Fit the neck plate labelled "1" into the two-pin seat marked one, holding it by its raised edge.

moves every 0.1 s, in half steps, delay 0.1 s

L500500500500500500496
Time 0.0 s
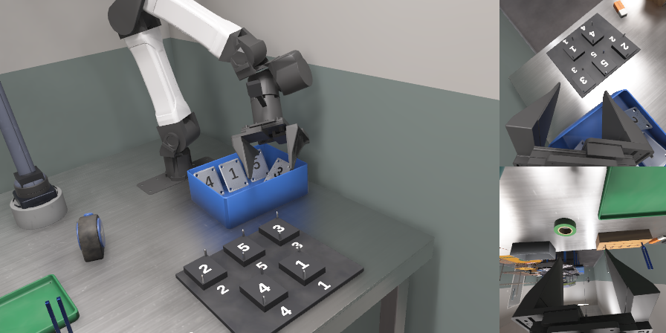C527 R373590342544577454571502571075 L500593425507577437405525520075

L480504513502518502500
L451508529507546503496
L437510547511570502500
L437504557512584499496
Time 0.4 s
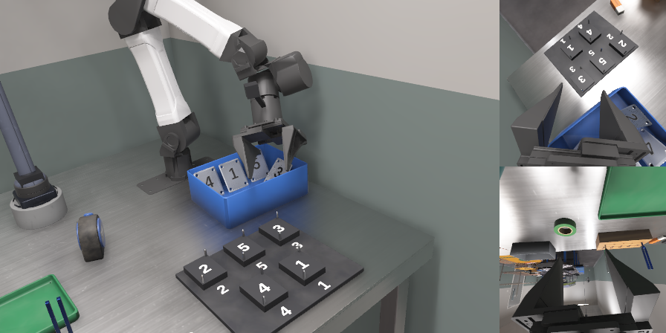C527 R373590342544577454571502571075 L499594427504578438406525525067

L440496563510594500500
L436492570511598502496
L437492576511602504500
L513504495498490500500
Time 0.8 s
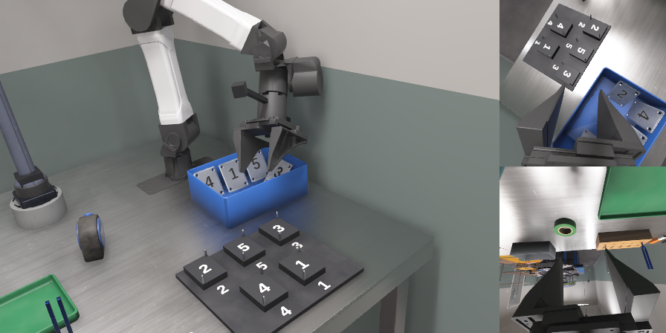C527 R373590342544577454571502571075 L493594432487582444418523552059

L530510487498474500500
hold
hold
hold
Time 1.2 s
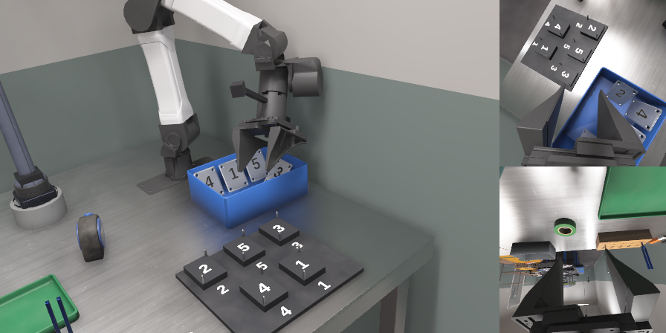C527 R373590342544577454571502571075 L493594432486582445418522553059

L492510512510516492496
L469516527521546485500
L452520542531570481500
L442518552534588480500
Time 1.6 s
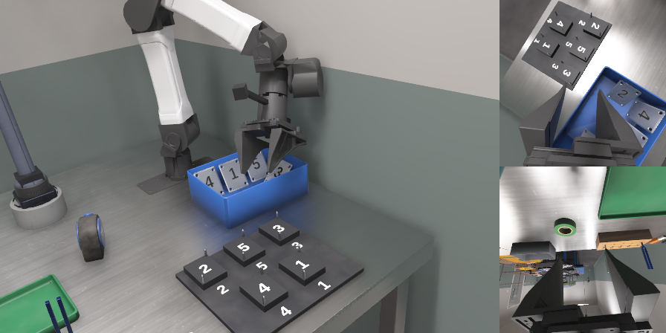C527 R373590342544577454571502571075 L492595433486583446420522555055

L444518560536598479500
L446518570537602481500
L453518574535602484500
L462514576534602486500
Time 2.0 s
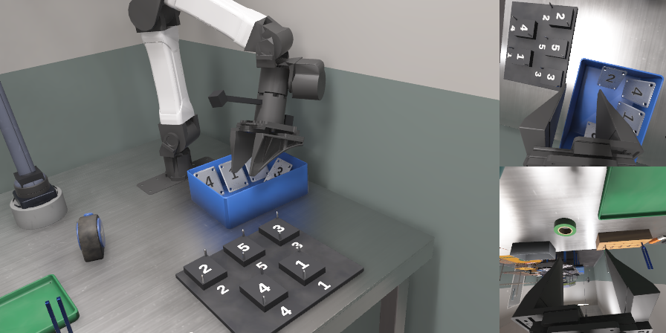C527 R373590342544577454571502571075 L486597438477591465447519583055

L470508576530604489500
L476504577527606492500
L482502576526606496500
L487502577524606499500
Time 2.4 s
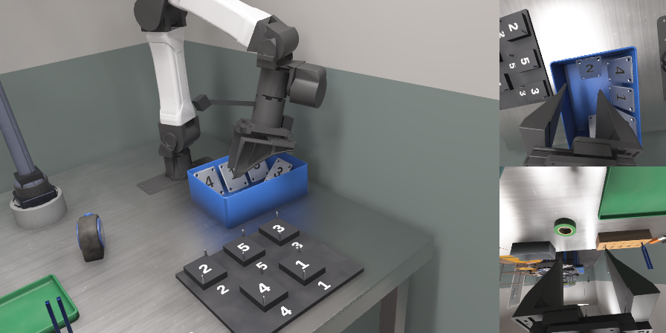C527 R373590342544577454571502571075 L482599444472595484481511597055

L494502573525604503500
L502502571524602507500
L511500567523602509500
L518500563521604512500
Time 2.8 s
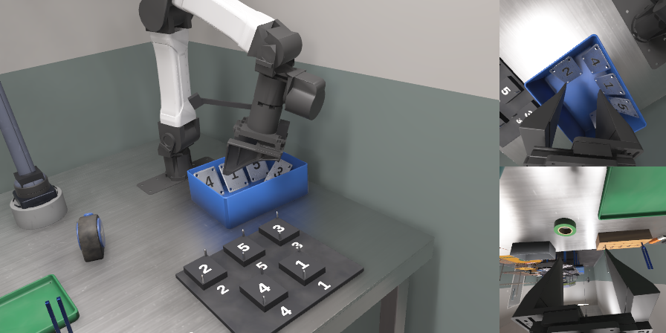C527 R373590342544577454571502571075 L480600453470595507527501596055

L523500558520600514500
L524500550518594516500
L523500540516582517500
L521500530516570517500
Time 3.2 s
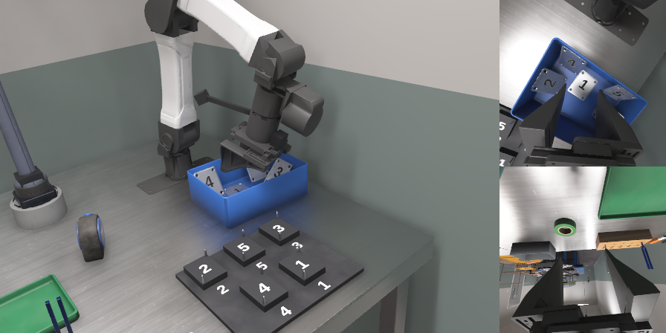C527 R373590342544577454571502571075 L481600459472592526562497579055

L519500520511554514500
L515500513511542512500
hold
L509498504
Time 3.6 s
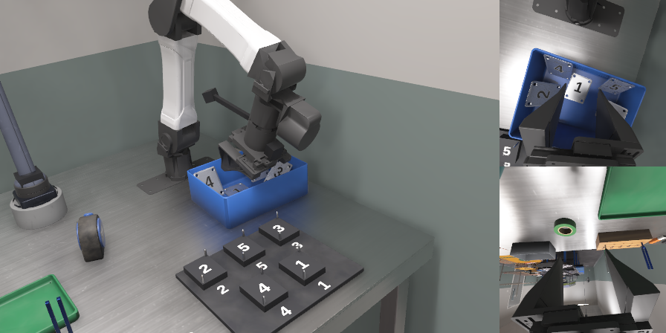C527 R373590342544577454571502571075 L483601461474589536578498562055

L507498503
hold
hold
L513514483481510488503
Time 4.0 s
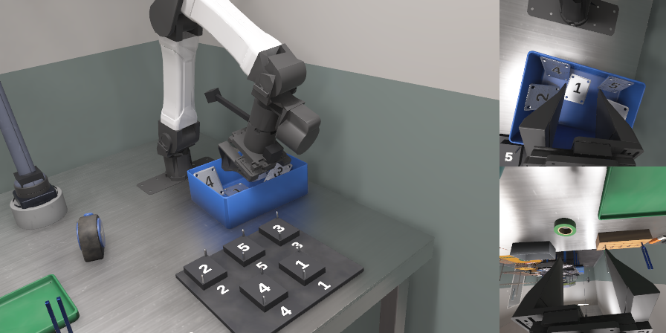C527 R373590342544577454571502571075 L483601462474589538581498559055

L521530467459512474500
L531538454442520462500
L538538450429524450500
L535538453427524451500
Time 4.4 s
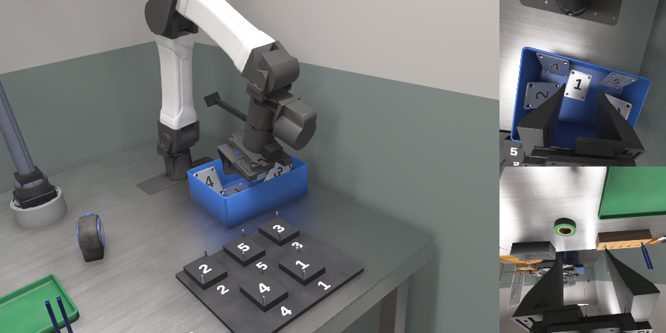C527 R373590342544577454571502571075 L484603461479592533582498557058

L526542461431520456500
L513542477443516466500
L502540491457512475500
L500534498
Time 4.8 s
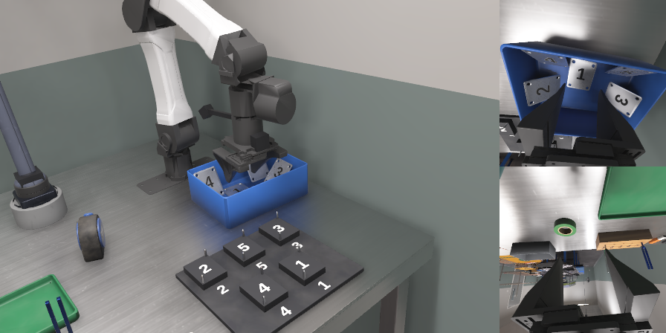C527 R373590342544577454571502571075 L486608458502600504586497550058

L498528500
L500524500488504494500
L500518498
hold
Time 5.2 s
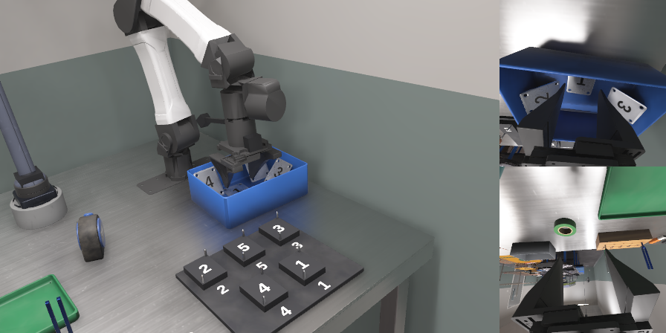C527 R373590342544577454571502571075 L485612459506600497587496549058

hold
hold
hold
L508508488488500494500
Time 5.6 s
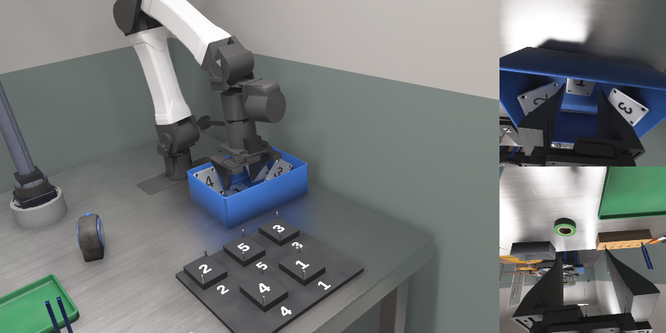C527 R373590342544577454571502571075 L485613459507600496587496549058

L512512481483498489500
L508516482
L503518487486498493500
L498520492494498499500
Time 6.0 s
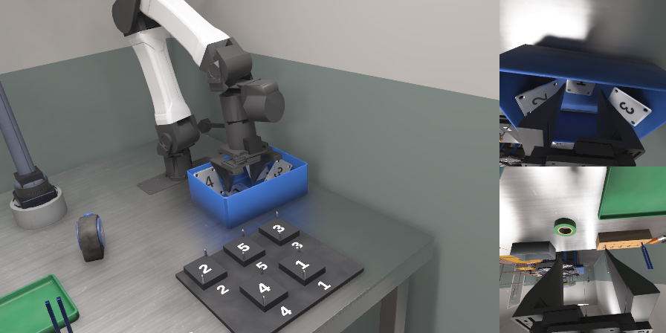C527 R373590342544577454571502571075 L486614458509599493587496549058

L495522497499498504500
L493520497
L491520498502500508500
hold
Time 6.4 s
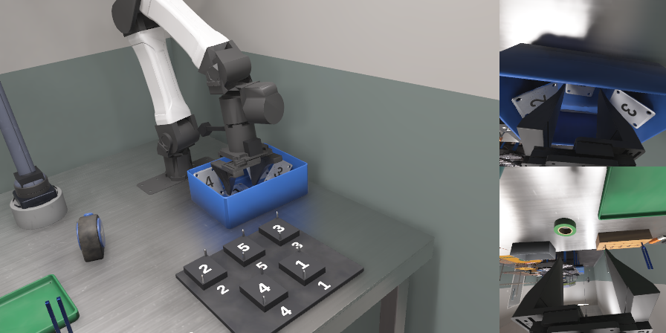C527 R373590342544577454571502571075 L486616457510599492587496549058

L490514500
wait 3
L494506501501500504500
L494508501
L494508501503500503500
hold
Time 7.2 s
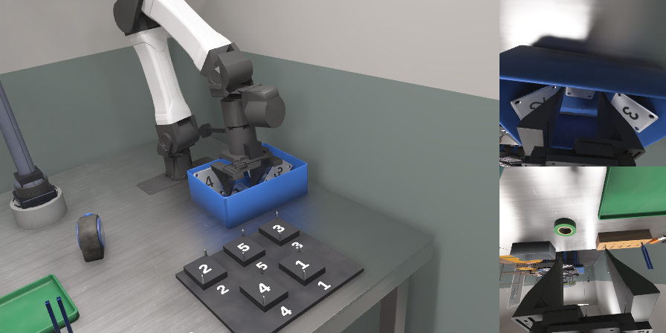C527 R373590342544577454571502571075 L485616457508599492587497548058

hold
L494508501
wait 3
L494508499503500503500
hold
hold
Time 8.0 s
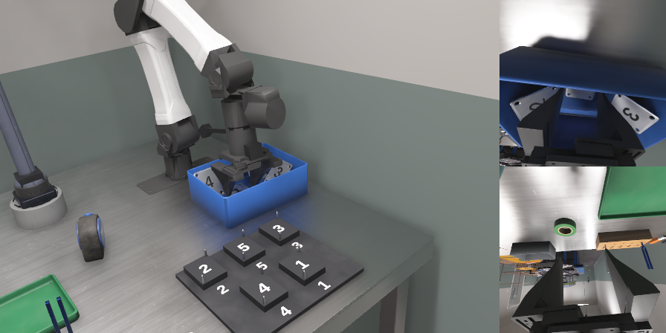C527 R373590342544577454571502571075 L485617457507599493588497548058

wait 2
L501504494498498500500
L506504488494500499500
L507504484493500497500
L511504483491500496500
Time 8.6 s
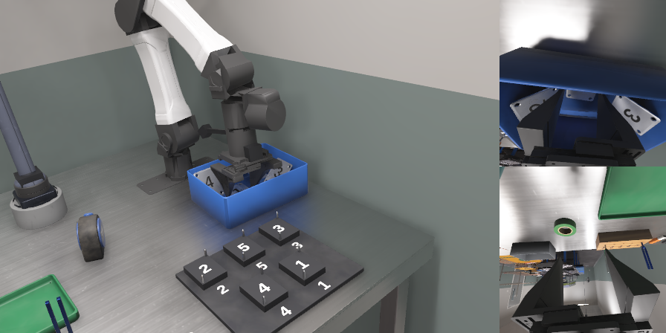C527 R373590342544577454571502571075 L485617457507600494588497548058

L509504484
hold
hold
hold
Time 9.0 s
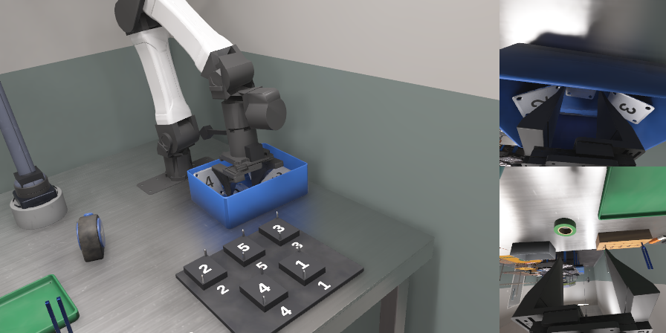C527 R373590342544577454571502571075 L486617456508599492588497548058

L502504489496500499506
hold
L502504489
hold
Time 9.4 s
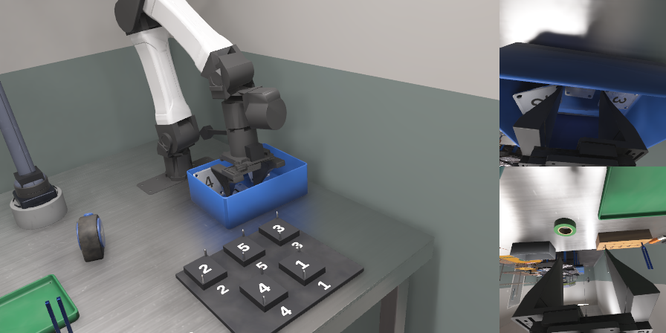C527 R373590342544577454571502571075 L486617456509599492588496548064

L502504491494500501506
hold
L500504490494500501505
L500502482
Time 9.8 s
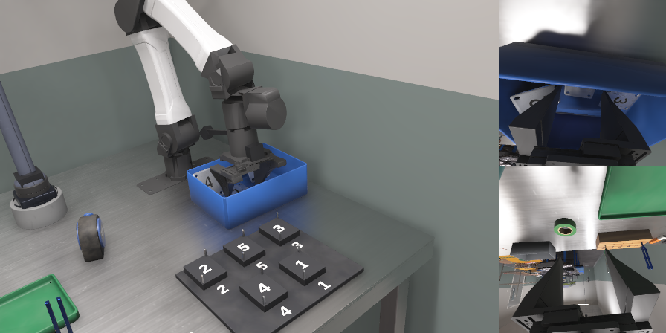C527 R373590342544577454571502571075 L486617456509599492588497548075

L499500476496498501500
L502498473498498498500
L504498472500496498500
L501496477502498500500
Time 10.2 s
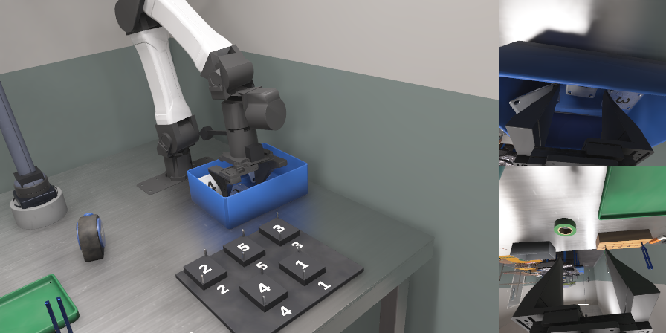C527 R373590342544577454571502571075 L486617455508599491588497548075

L498494484504498501500
L498494490
hold
hold
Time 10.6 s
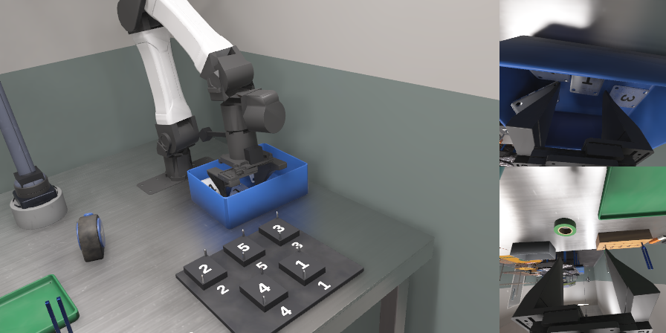C527 R373590342544577454571502571075 L486617453508599492588496548075

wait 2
L493496506505498503500
L489496513506496507500
L484496518508496508500
L481494525510496510500
L476494530513496513500
L471494535516496515500
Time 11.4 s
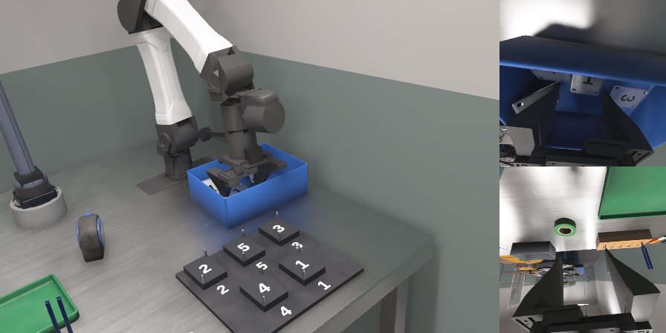C527 R373590342544577454571502571075 L485617453508599493587497549075

L470492538516494515500
L471492537516494515500
L475492532
L475494532513496511500
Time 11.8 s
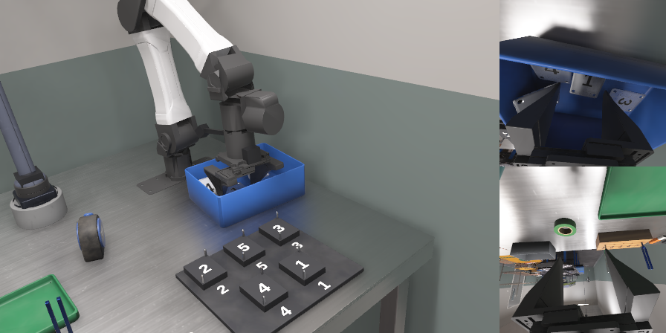C527 R373590342544577454571502571075 L483616456504600496587498549075

hold
hold
hold
hold
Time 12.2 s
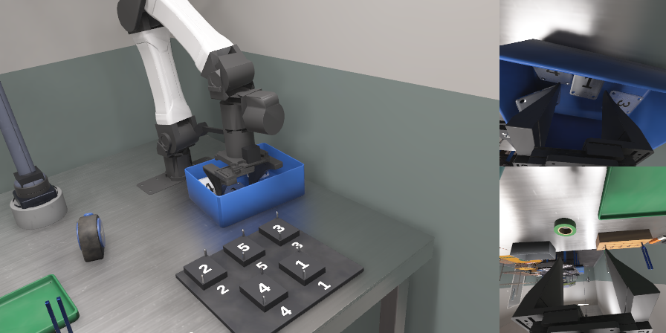C527 R373590342544577454571502571075 L482616457503600498587499550075

L497496497500496500500
L510496473492496494500
L512496460488496492500
L509496451486496493500
L507494447484498493500
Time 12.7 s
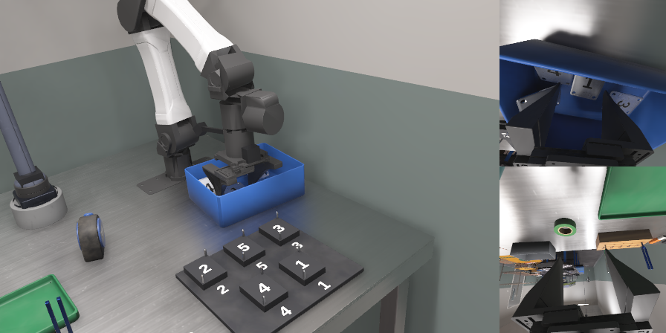C527 R373590342544577454571502571075 L482616456503600497586499551075

L507494449
L504494456
L504494462489500498500
L501496469
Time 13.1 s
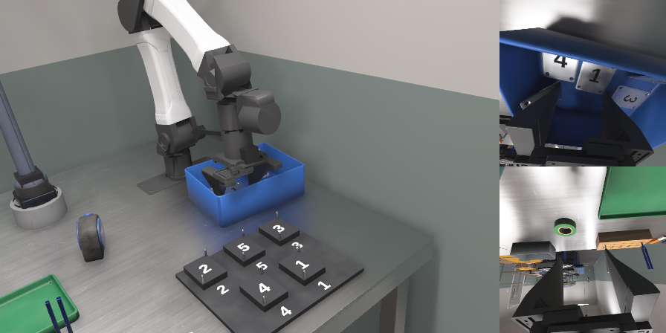C527 R373590342544577454571502571075 L482616452506600493586498550075

hold
hold
hold
L507496484494500501500
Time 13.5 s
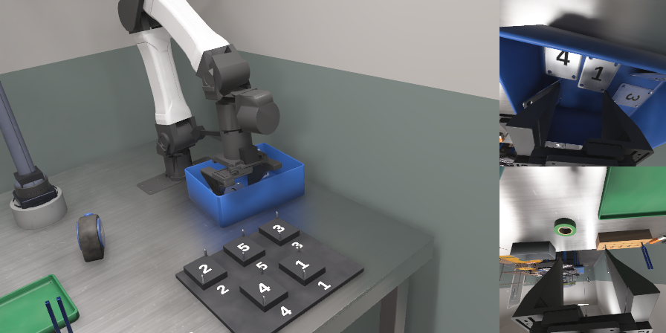C527 R373590342544577454571502571075 L482616451506600493587498550075

L511496487496502501500
L518496480494502499500
L526498471491502498500
L526498470
L525500468491500496500
L520500469
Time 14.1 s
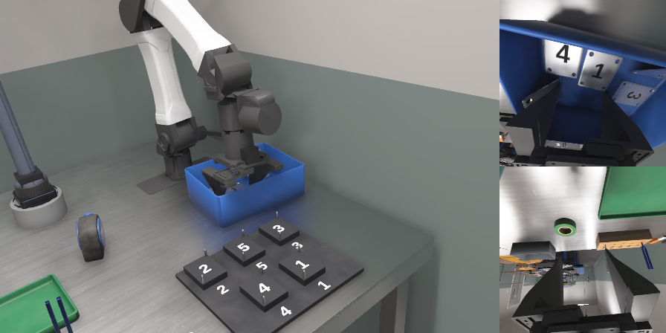C527 R373590342544577454571502571075 L483615450506600493587499550075

L513500468
L507498468491498498500
L503498469491496498500
L501496469493496495500
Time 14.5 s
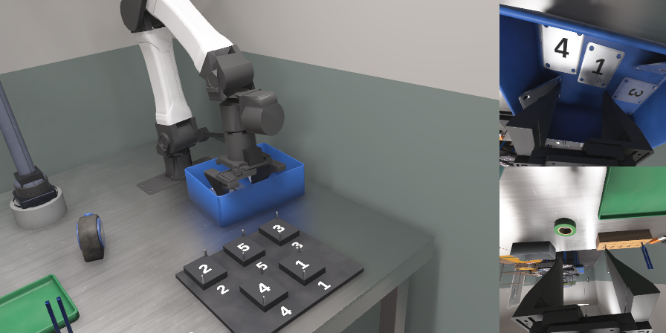C527 R373590342544577454571502571075 L484616449506599492587499550075

L502496473495498495500
hold
L506496480
hold
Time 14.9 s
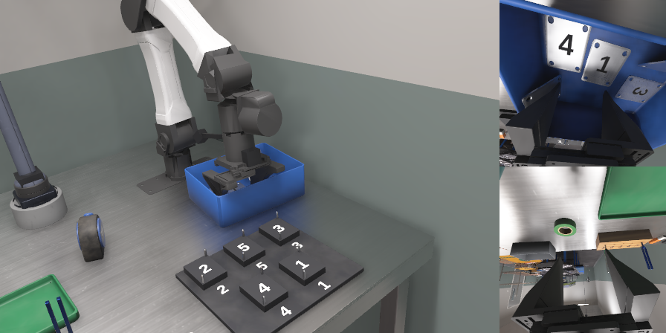C527 R373590342544577454571502571075 L484616447507599491587499550075

hold
L512496497500500498500
L515496513502504500495
L515496538508510500500
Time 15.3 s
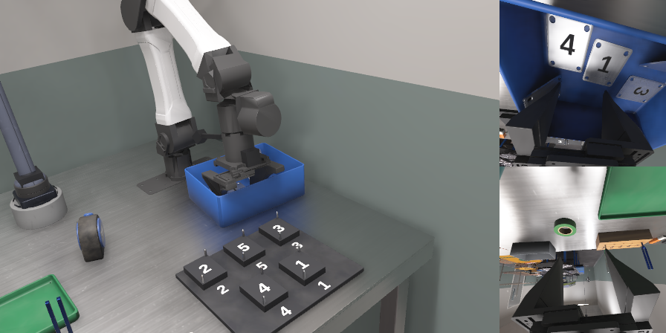C527 R373590342544577454571502571075 L484616447507599491586498550075

L514498562515516503494
L516496589520514508500
L516496607525510511495
L521496604525504513500
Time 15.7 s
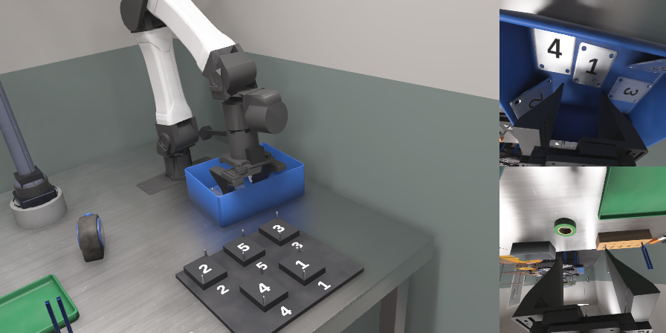C527 R373590342544577454571502571075 L486615452506600494588498548059

L523498591523500513500
L514500571521500512500
L504502552517502513500
L493504541515502511500
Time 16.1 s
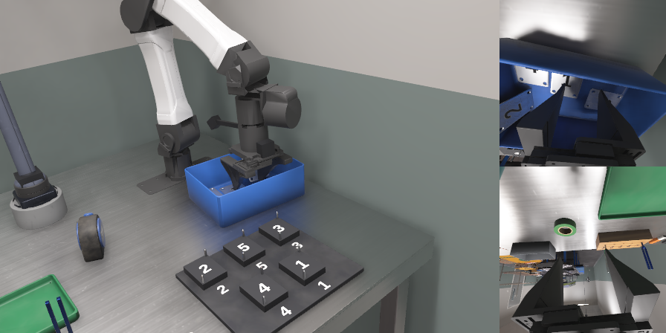C527 R373590342544577454571502571075 L489616464501600503586498550059

L485502534512504510500
L486500528510502506500
L487498523507502503500
hold
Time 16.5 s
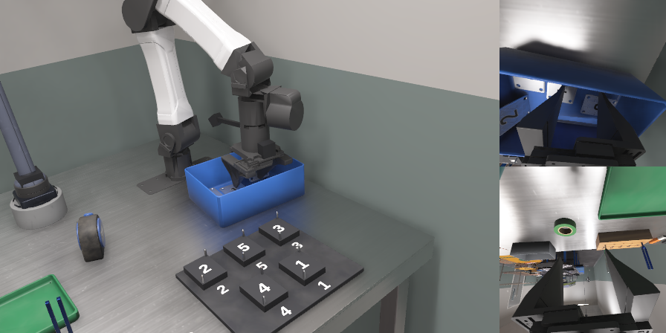C527 R373590342544577454571502571075 L488616466499600506587498549059

hold
hold
hold
L484496518505500505500
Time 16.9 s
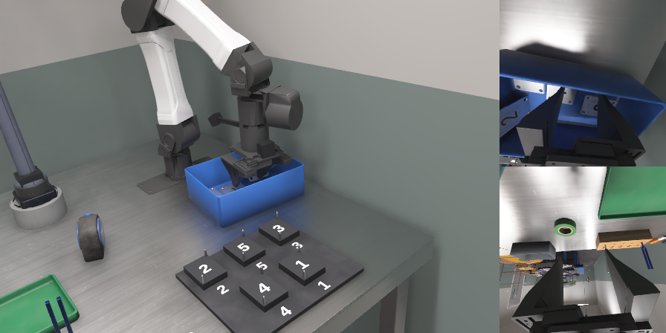C527 R373590342544577454571502571075 L488616467499600506587498549059

L480496521506500507500
L478496521
hold
L483500514506500507500
L487504507503498505500
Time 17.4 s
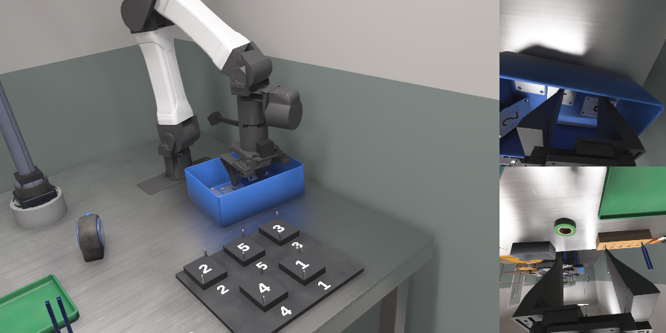C527 R373590342544577454571502571075 L487615467498600506587499549059

L494504493498498500500
L499502478492498494486
L494502464490500490500
L487502452489502486473
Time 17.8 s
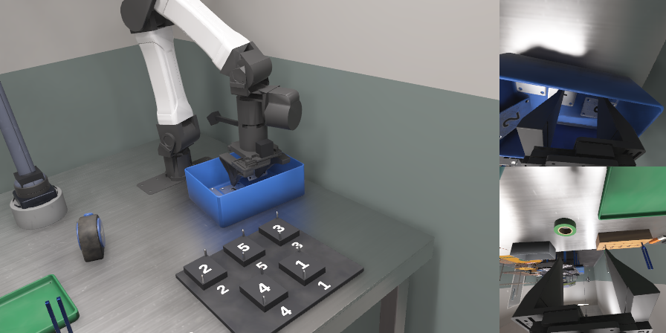C527 R373590342544577454571502571075 L487615467497600506587499549057

L478502448487504489500
L472504449488506490500
L473506461489504496500
L475506473491502498500
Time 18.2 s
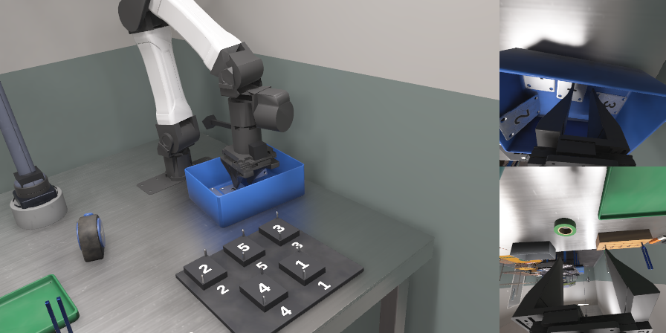C527 R373590342544577454571502571075 L486615462502600503589497546030

hold
hold
hold
hold
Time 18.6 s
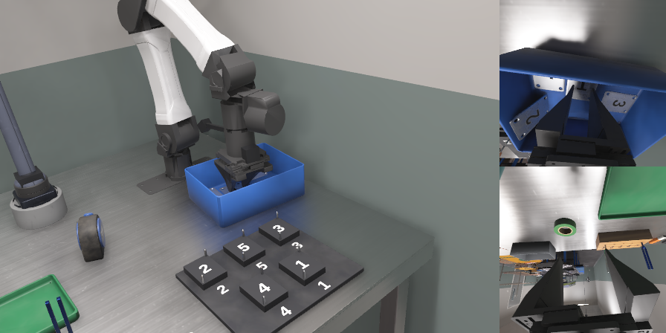C527 R373590342544577454571502571075 L483616459503600501590497544030

L494506499498500502500
L492508502503500505500
L493510504
L493512504506500507500
hold
L494510501
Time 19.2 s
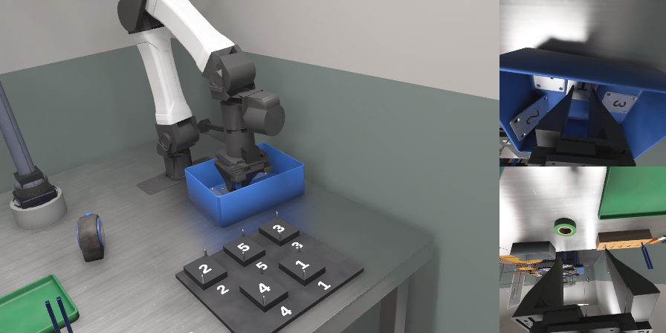C527 R373590342544577454571502571075 L483616459503600501589497545030

L503506493498500500500
L511504483492500494500
L519504475490500490500
L526504470485500487500
L533504464484500485500
L536506461482500484500
L538506461
L536506461482500484500
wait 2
L536504461
L536502461481500482500
L536500461
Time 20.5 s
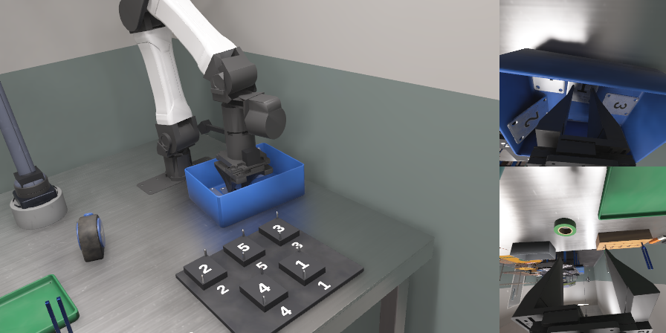C527 R373590342544577454571502571075 L483617459502600502589497545030

L536498461480500482500
hold
hold
hold
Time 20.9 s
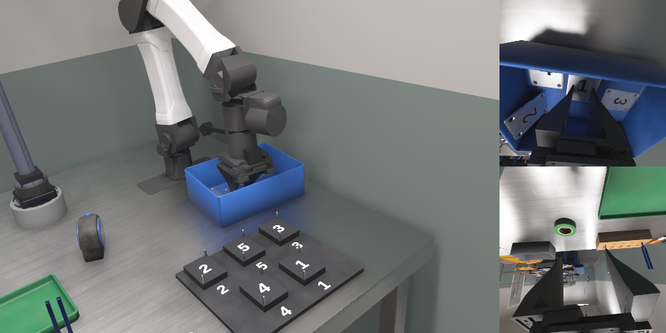C527 R373590342544577454571502571075 L485617457506600499589496545030

hold
L516500480
L514498482
L506488488493502497500
L497478497496502501515
L491480506
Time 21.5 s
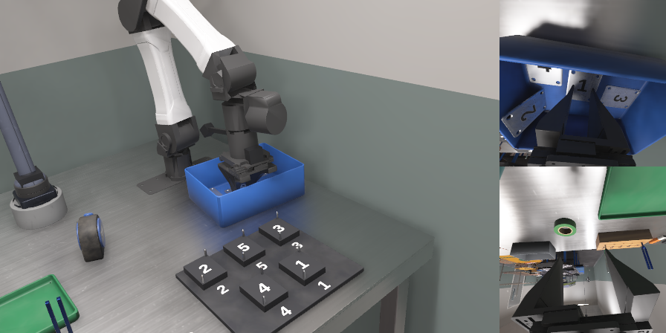C527 R373590342544577454571502571075 L486617456507600497589495545030

L485486516495504503523
L484490522
L487496523
L483504524
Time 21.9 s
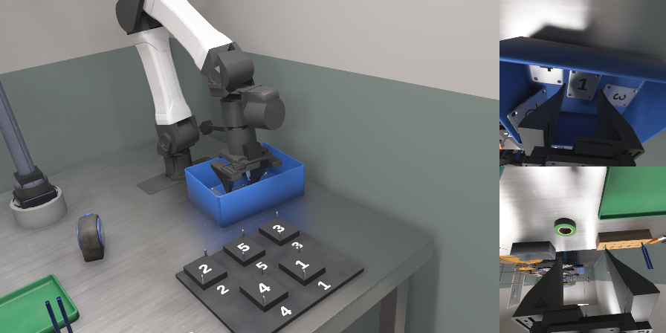C527 R373590342544577454571502571075 L486615457508600495589495545058

L482508520499502504500
L490508508498502502500
L498506500496502499500
L501504496
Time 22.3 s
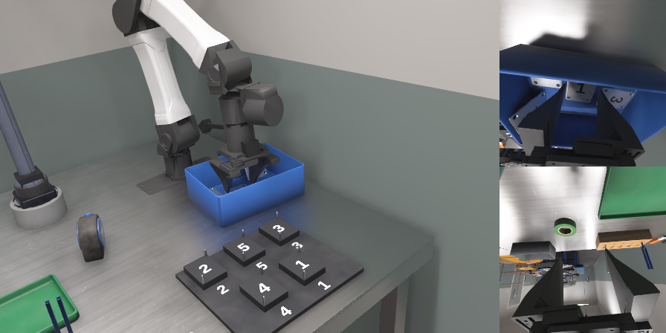C527 R373590342544577454571502571075 L485615459507600495589496545058

L503504495
hold
hold
L496506501500500502500
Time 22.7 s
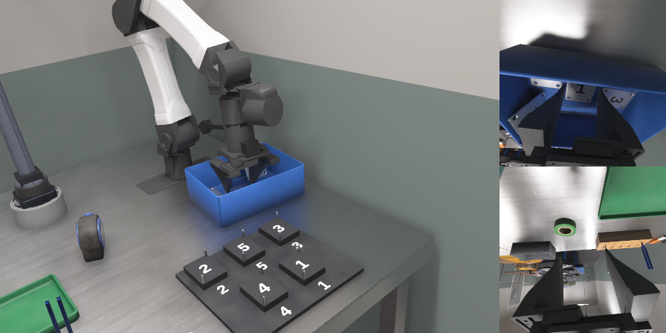C527 R373590342544577454571502571075 L485615459508600494589496545058

L493510504504500507500
L489514507506500509500
L488516509508500510500
L488516509508500510500
hold
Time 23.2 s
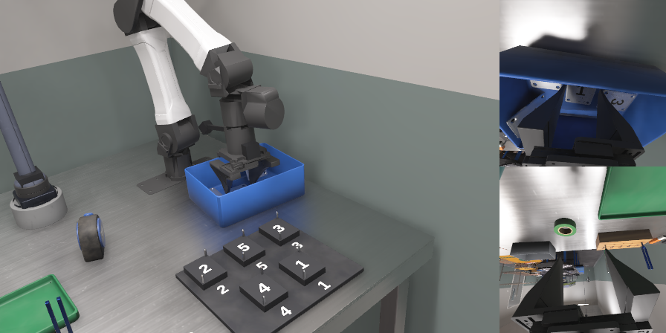C527 R373590342544577454571502571075 L484616459506600496589497545058

hold
hold
hold
L495504503503500503483
hold
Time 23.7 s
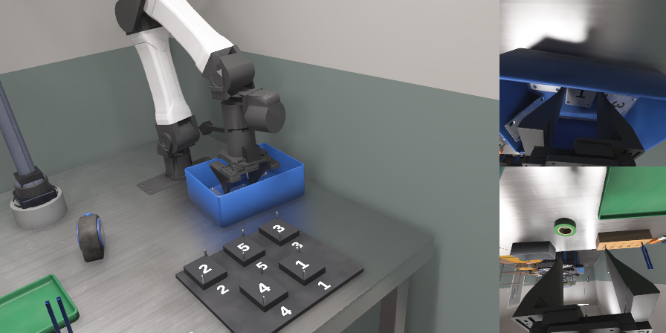C527 R373590342544577454571502571075 L484617460504600497590497544058

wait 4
L495496503
L493480504501500506500
L492470502
L493462497501502504500
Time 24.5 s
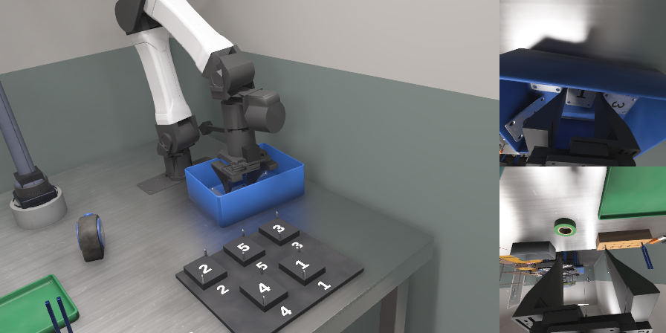C527 R373590342544577454571502571075 L484617460504600498590498544050

L499458488498502500500
L504460483493500497500
L506466482493498497500
hold
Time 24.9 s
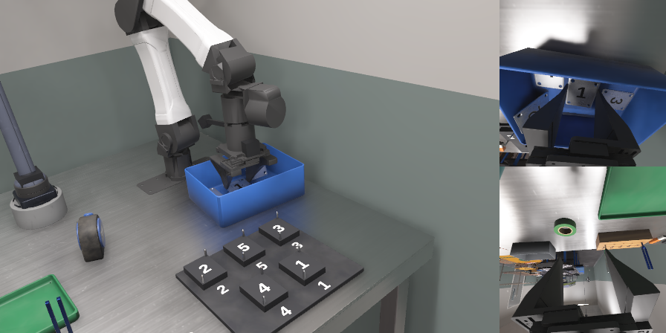C527 R373590342544577454571502571075 L484613460503600498590498544050

hold
hold
hold
L486456501505492505500
